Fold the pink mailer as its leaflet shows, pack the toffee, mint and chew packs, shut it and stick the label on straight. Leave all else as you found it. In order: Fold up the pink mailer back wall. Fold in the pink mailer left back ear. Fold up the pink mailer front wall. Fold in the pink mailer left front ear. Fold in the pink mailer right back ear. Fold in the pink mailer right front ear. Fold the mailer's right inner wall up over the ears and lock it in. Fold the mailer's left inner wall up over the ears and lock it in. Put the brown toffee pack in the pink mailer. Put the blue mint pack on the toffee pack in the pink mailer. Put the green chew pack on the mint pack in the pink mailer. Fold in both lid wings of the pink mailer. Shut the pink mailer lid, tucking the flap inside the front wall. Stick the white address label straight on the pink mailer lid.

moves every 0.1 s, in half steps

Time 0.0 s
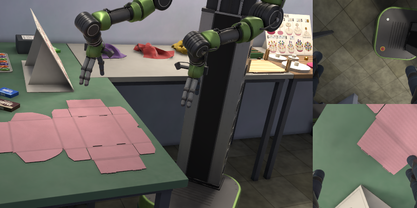C523 R453638633500600500463500407126t500425646i512574647m488574647e508556672 L552638607500600500537500593126t500575645i512426647m488426647e614558637

R503498501 L503498501
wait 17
R501496502499500503500t500501500i500499500m500499500 L503498501499500503500t500499500i500501500m500501500
R504482503491496514500t500509500i500491500m500491500 L504484503494502514500t500491500i500509500m500509500
R507464501485490526500t500512500i500488500m500488500 L504464500488506529500t500488500i500512500m500512500
R520430487479478536500t500511500i500489500m500489500 L509430484481516544500t500489500i500511500m500511500
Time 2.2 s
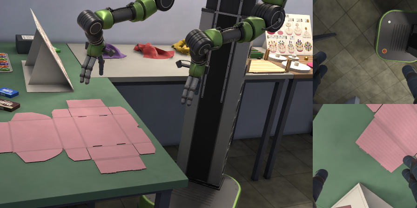C523 R453636633494600496465495406115t500433646i512565647m488565647e512558675 L551636607494600498538505593116t500567646i512434647m488434647e618559640

R534404466479468541500t500510499i500490499m500490499 L513406461476526552500t500489500i500511500m500511500
R554412432485456535500t500511500i500489500m500489500 L516408424474528548500t500489500i500511500m500511500
R570436401494448526500t500511500i500489500m500489500 L515428388475526538500t500489500i500511500m500511500
R578462379501446518500t500512500i500488500m500488500 L513450359478524527500t500489500i500511500m500511500
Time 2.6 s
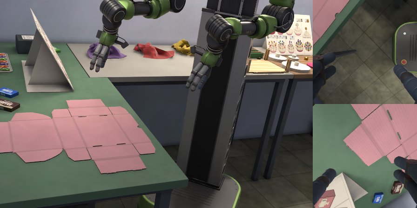C523 R460623624476596484489481402089t500446646i512552647m488552647e523559684 L553622597466593487546528584089t500554646i512448647m488448647e628559646

R582476370504446512500t500511497i500489496m500489496 L512464348479524520500t500489497i500511496m500511496
R584482369502446512500t500511492i500489491m500489491 L513468346482526517500t500489493i500511492m500511492
R588482371498444513500t500513485i500487485m500487485 L514470348482528514500t500488486i500513485m500513485
R590480375489442517500t500510490i500492492m500492492 L516468348484532508500t500489488i500509490m500509490
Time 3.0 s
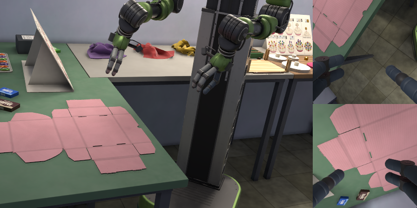C523 R473619602475594478521483404057t500462638i512536638m488536638e522559678 L554616571453587485554542573059t500539639i512463639m488463639e622559637

R590480379479438520500t500505499i500498500m500498500 L516468348485536506500t500495499i500502500m500502500
R589480378473436521500t500501496i500499496m500499496 L515466347486538503500t500499497i500501497m500501497
R588482376470436521500t500503498i500498498m500498498 L515468347482540505500t500498498i500502498m500502498
R585482375470438521500t500509495i500493497m500493497 L514468348475544504500t500491495i500507496m500507496
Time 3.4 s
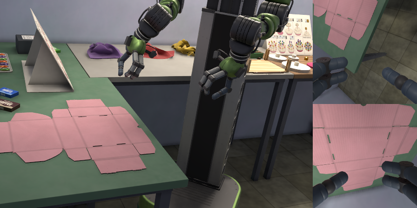C523 R488616580475587458556477420047t500467632i512532633m488532633e524559675 L556611545447584488566550556048t500533633i512468633m488468633e614554619

R584484373470438521500t500501498i500499498m500499498 L514468352467544506500t500499497i500501498m500501498
R585482375471440518500t500503498i500496497m500496497 L512470369466542505500t500498499i500501499m500501499
R585482375471442518500t500496499i500502498m500502498 L510474392468536504500t500503499i500499499m500499499
R583480376473446517500 L508480421476528502500i500499499m500499499
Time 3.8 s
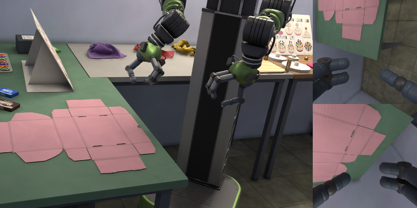C523 R500614561483578440579475444040t500471630i512528631m488528631e526558670 L558607524442580488574559533043t500530630i512470631m488470631e611547604

R582480374474448516500 L506486447481520499500
R582480374478448514500t500499500 L504492469488512499500
R581482375482450514500
R570484390486458512500
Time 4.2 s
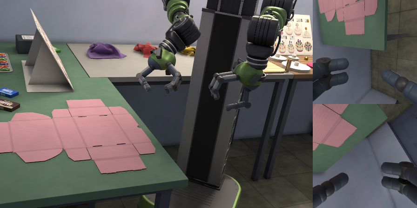C523 R516610537498567426595478477045t500468629i512531630m488531630e528555660 L559605515440579487577561517045t500532629i512469631m488469631e610544599

R557486408489466508500
R542488434492474506500
R530490454494482506500
R516494475
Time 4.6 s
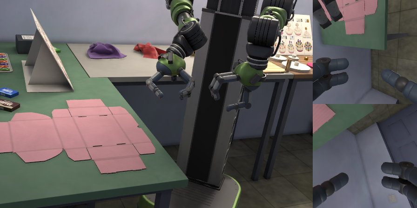C523 R525608523507564423598482495045t500468629i512531630m488531630e530552650 L559605514440579487577561517045t500532629i512469631m488469631e610545600

hold
hold
hold
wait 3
R499496503 L500496504
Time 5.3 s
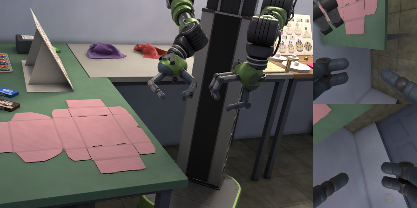C523 R526608522508563423598483496045t500468629i512531630m488531630e530551648 L559605515440579487577561517045t500532629i512469631m488469631e610545600

R498496505
R498496505
hold
hold
hold
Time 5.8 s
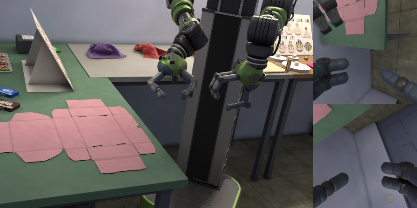C523 R526608522508563423598483496045t500468629i512531630m488531630e530551649 L559605515440579487577561517045t500532629i512469631m488469631e610545600

L499498503 B501501497
B505505490
B511510479
B517515468
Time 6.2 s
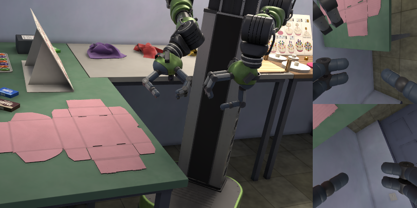C523 R520607522505563422598483492045t500468629i512531630m488531630e530551648 L552604513439579489578561514045t500532629i512469631m488469631e609545596

B522519458
B527523448
B532526440
R501498502 B536529433
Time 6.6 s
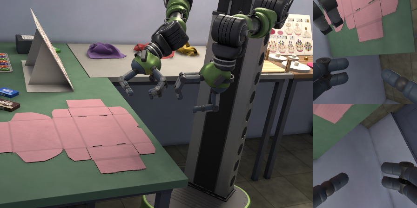C523 R498608518492563423596483476045t500468629i512531630m488531630e529551642 L529605504438579500579562501045t500532629i512469631m488469631e599544579

B538531428
B540533425
B541533423
B541533422
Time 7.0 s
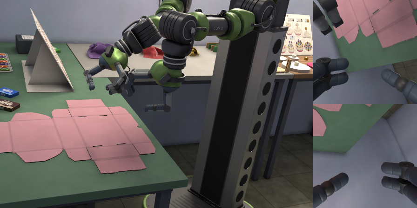C523 R468608520474563427587483455045t500468629i512531630m488531630e526551634 L495605500440579514577562483045t500532629i512469631m488469631e580545557

B540532424
B539532427
B536530432
B533527438
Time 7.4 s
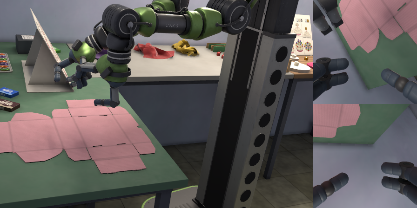C523 R440608529459563434576483437045t500468629i512531630m488531630e522551627 L462605503445579527571561467045t500532629i512469631m488469631e558545540

B529523446
B524520454
B518516464
B512511475
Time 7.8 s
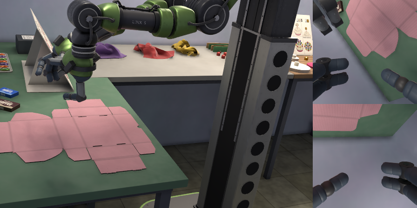C523 R425608537451563440567483428045t500468629i512531630m488531630e519551624 L443605508449579534567561458045t500532629i512469631m488469631e541545532

B507506486
hold
hold
hold
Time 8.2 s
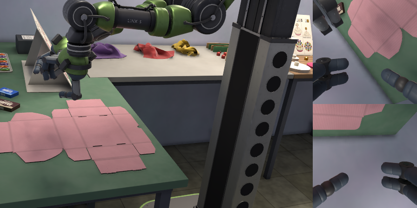C523 R424608538450563441566483427045t500468629i512531630m488531630e518551623 L441605510449579534566561456045t500532629i512469631m488469631e538545531

hold
hold
R500500500
R501504502e496504497 L503506501e497504499
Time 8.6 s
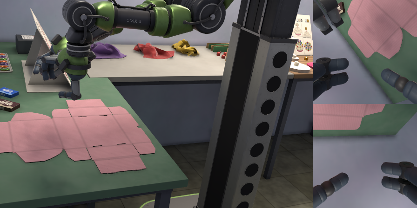C523 R423608538450563441566483427045t500468629i512531630m488531630e518551623 L441605509449579534566561457045t500532629i512469631m488469631e538545531

R504516503e496516497 L504516503e497516499
R504530503e496532497 L504530503e497532499
R504546503e496544497 L502546504e495544498
R501560502e494550494 L501560502e495548498
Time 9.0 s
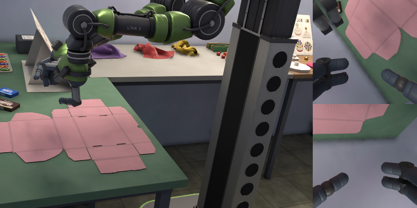C523 R424614538450563441566483427045t500468629i512531630m488531630e518555623 L441611509449579534566561456045t500532629i512469631m488469631e538549531

R500564500e494550494 L501564502e495550498
R500560500e495550496 L501560502e495550498
R501554502e496552497 L501554502e496550497
R502552504e496552497 L503550501e496552497
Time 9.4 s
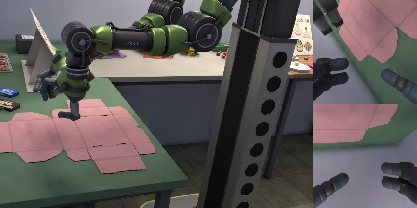C523 R423624538450563441566483427045t500468629i512531630m488531630e518564622 L441621509449579534566561457045t500532629i512469631m488469631e538558531

R502550504e496552497 L504550503e496552497
R502550504e496552497 L503550501e496552497
R503550501e496552497 L501550502e495552498
R503554501e496552497 L501552502e495552498
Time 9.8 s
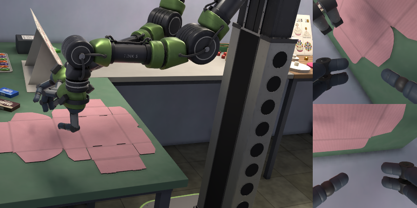C523 R423633538450563441566483427045t500468629i512531630m488531630e518573623 L441630509449579534566561456045t500532629i512469631m488469631e538567531

R503552501e496552497 L501550502e496552497
R501552502e496552497 L501552502e497552499
R501546502e497554499 L501548502e497552499
R501536502e500552500 L501538502e497550499
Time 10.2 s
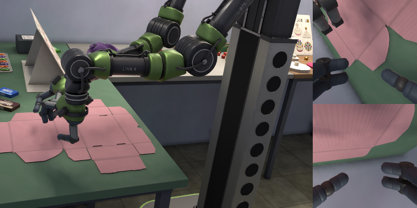C523 R423642538450563441566483427045t500468629i512531630m488531630e518582623 L441639509449579534566561457045t500532629i512469631m488469631e538576531

R501520502
R501508502
hold
L504500503
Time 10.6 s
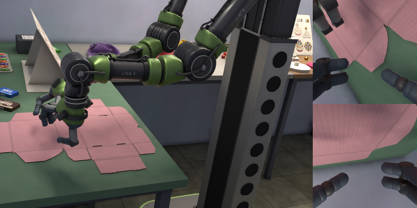C523 R423644538450563441566483427045t500468629i512531630m488531630e518587623 L441640509449579534566561456045t500532629i512469631m488469631e538580531

hold
hold
hold
R505542518 L499518507
R509582529500502500500 L495538512
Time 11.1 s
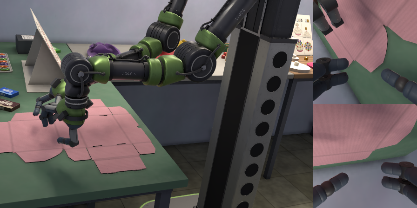C523 R423645538450563441566483427045t500468629i512531630m488531630e518587623 L441641510449579534566561457045t500532629i512469631m488469631e538580531

R509598529 L492552515500502500500
R505586518 L493556517
R502564508 L493558517
R502546504 L493554517
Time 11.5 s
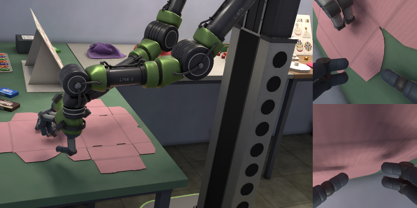C523 R424660542450563441565483426045t500468629i512531630m488531630e516585621 L440651512450579535566561456045t500532629i512469631m488469631e536579531

R504526503 L495538512
L499520507
Rt500498502 L499508503498500501500
hold
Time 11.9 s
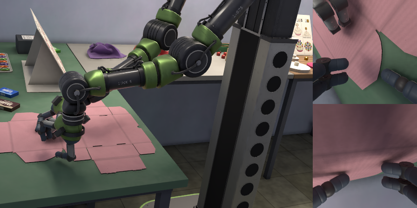C523 R424661542448562441565484426044t500470627i512531630m488531630e514584620 L439655514449579535565562456045t500532629i512469631m488469631e534578531

Rt500497503 L500500500
hold
Rt500497504
Rt500496504 L498506501
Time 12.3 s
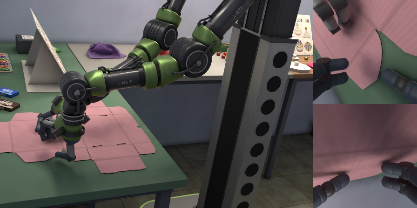C523 R424661542448563442565484426044t500470628i512531630m488531630e514584620 L439655514449579534565562455045t500532629i512469631m488469631e534578531

Rt500496504 L494520506
Rt500496504 L489524508
Rt500495504 L483518511
L483508511
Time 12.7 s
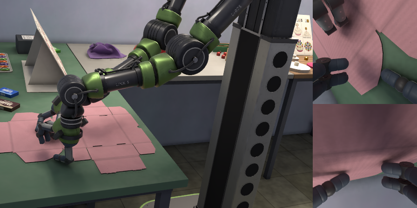C523 R424661542448563442565485426044t500470629i512531630m488531630e514584620 L437658515449579534565562456045t500531629i512469631m488469631e531576531

Rt500495504 L483502511
Rt500495504 L487500509501500502500
Rt500494504 L492498506505500504500
L495496503506502506500t500500501
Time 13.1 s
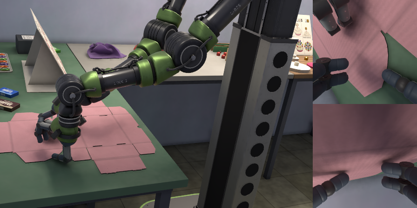C523 R424660542448563442565485426045t500469629i512531630m488531630e515584619 L436658516448578535565562456046t500533629i512469631m488469631e529574531

hold
Rt500495504
Lt500498500
Lt500497500
Rt500494504
L496500502502500504500t500496500
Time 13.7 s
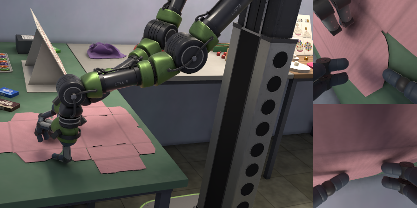C523 R424660542448563442565485425045t500469630i512531630m488531630e515584619 L436658516448577536564564456047t500534630i512469631m488469631e530575531

L498496501505500509500
L504492498510500515500t500495500
L505488497513500520500
L505486497515500524500
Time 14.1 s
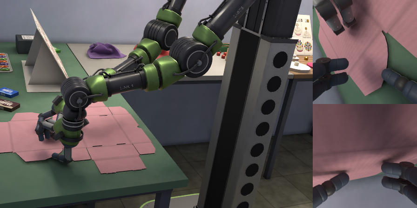C523 R424660542448563442565485425045t500469630i512531630m488531630e515584620 L437657515443572539560569459046t500532630i512469631m488469631e534578530

L504488498515500524500t500496499
L502488499515500524500t500496499
Rt500493503 L502486499514500522500
L500486500512500518500
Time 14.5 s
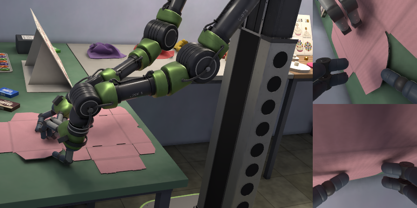C523 R424660542448563442565485425045t500469630i512531630m488531630e515584620 L437655515435561545550579465045t500531630i512469631m488469631e540581530

L500484500510500515500
L501488502509500513500t500500499
L503488501508500511500t500502500
Rt500493504 L501486502507500510500t500503500
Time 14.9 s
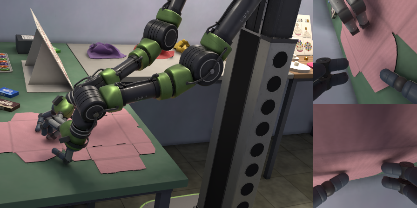C523 R424660542448563442565485425045t500469629i512531630m488531630e515584619 L437652515430552548543585470044t500530629i512469631m488469631e543583530

L501486502507500510500
L500486504507500510500
L500484504508500511500
L500482504509500513500
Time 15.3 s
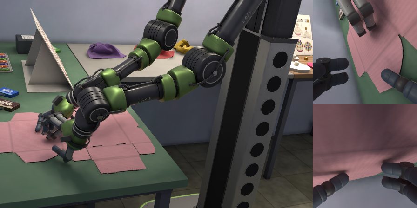C523 R424660542448563442565485425045t500469629i512531630m488531630e515584619 L437649516427546550538589474045t500532629i512469631m488469631e545584530

L501482506510500515500
Rt500492504 L499482507508500516500
L498484510507500512500
L497486511
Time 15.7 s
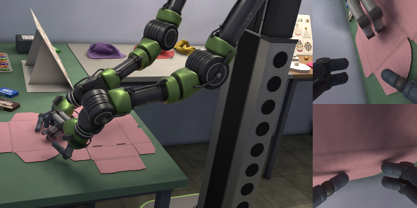C523 R424660542448563442565485425045t500468629i512531630m488531630e515584619 L437646517424538552531593478045t500532629i512469631m488469631e548585531

L496498497493500488500
L500512484479502468500
L506526477469506455500
L512538480465510451500
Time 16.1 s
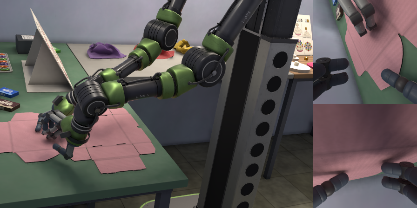C523 R424660542448563442565485425045t500468629i512531630m488531630e515584619 L438648515432555548545583468045t500532629i512469631m488469631e544583530

L512542489464514454500
L512540496468516458500
L506526499478512471500
hold
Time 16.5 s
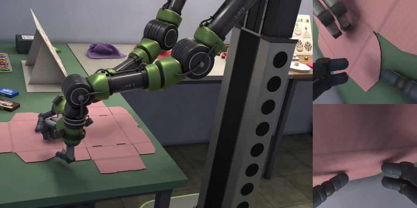C523 R424660542448563442565485425045t500468629i512531630m488531630e515584619 L440654514449574543557567452045t500532629i512469631m488469631e535578530

hold
hold
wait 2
L498502501
L495508503499494498500
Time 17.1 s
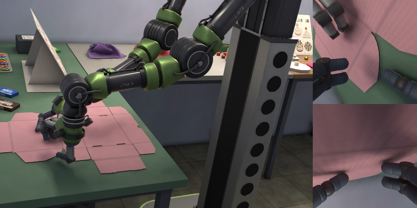C523 R424660542448563442565485425045t500468629i512531630m488531630e515584619 L440655514451577542559564451045t500532629i512469631m488469631e534578530

L488518502495484496500
L486522503494480494500
L487522505
L491516505499492498500
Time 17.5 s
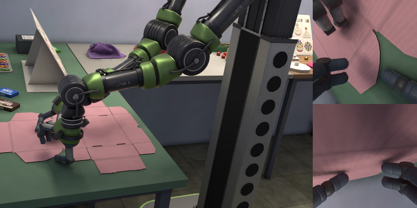C523 R424660542448563442565485425045t500468629i512531630m488531630e515584619 L438658514450579535564562455045t500531629i512469631m488469631e532576531

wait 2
Rt500493504
Lt500502501
Lt500502502
hold
L494502506t500503502
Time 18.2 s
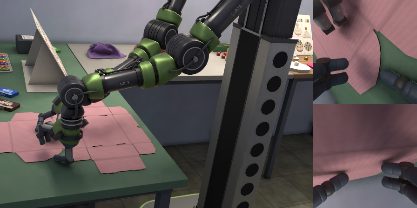C523 R424660542448563442565485425045t500468629i512531630m488531630e515584619 L438659514449579535565561455044t500530629i512469631m488469631e531576531

L489502508
L483502511
L483502511t500503502
L488502511
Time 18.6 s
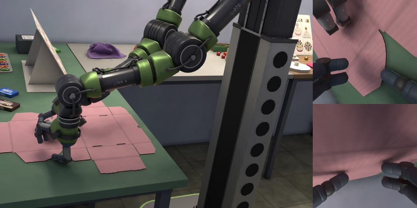C523 R424660542448563442565485425045t500468629i512531630m488531630e515584619 L436658515449579535565561455045t500531629i512469631m488469631e529574531

L490502510
Rt500493504 Lt500502501
hold
L492506506t500500501
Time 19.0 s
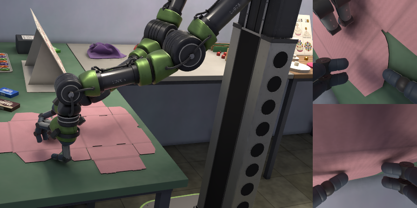C523 R424660542448563442565485426046t500468630i512531630m488531630e515584619 L436658516450579534565561455047t500534630i512469631m488469631e528573531

hold
Rt500494504 Lt500499501
Lt500498501
L494504506503500505500
L494502506506500508500t500497501
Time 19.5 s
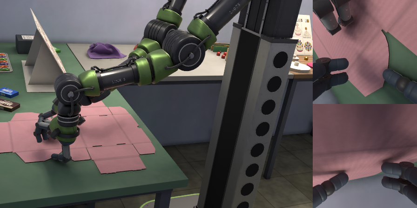C523 R424660542448563442565485425046t500468630i512531630m488531630e515584619 L435658516450579534565561455047t500534630i512469631m488469631e528573531

L496498505510500515500
Rt500494503 L497492504512502518500
L499490503514502522500t500496500
L501488502516500521500t500495500
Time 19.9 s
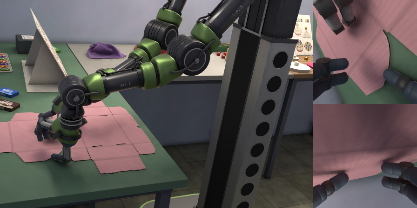C523 R424660542448563442565485425046t500468630i512531630m488531630e515584620 L436657515444573538560568458049t500535631i512469631m488469631e533577531

L501488502517500523500t500494499
L501488502517500523500t500493499
L499490503513500520500t500492498
L497492504
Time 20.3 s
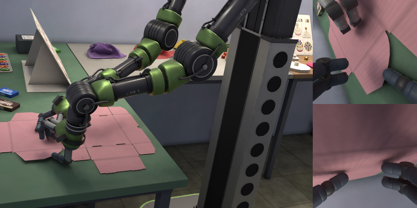C523 R424660542448563442565485425046t500468630i512531630m488531630e515584619 L437655515436563544552578465047t500534630i512469631m488469631e538580530

Rt500495503 Lt500493498
hold
Lt500494499
Lt500495499
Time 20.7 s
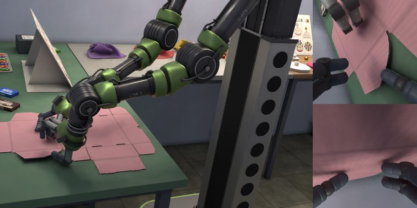C523 R424660542448563442565485425046t500468630i512531630m488531630e515584619 L437654515434561545550579466045t500531629i512469631m488469631e539581530

hold
hold
hold
Rt500496502 L496494505504502507500
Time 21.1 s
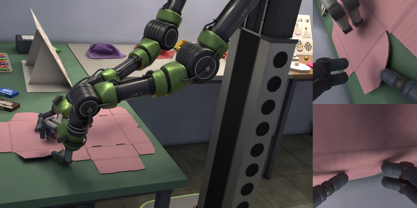C523 R424660542448563442565485425046t500468630i512531630m488531630e515584619 L437654515434561545550579466044t500530629i512469631m488469631e539581530

L496490505508502511500t500497500
L497486504509500513500
Rt500496503 L498486505509500513500
L498486505507500512500t500497500
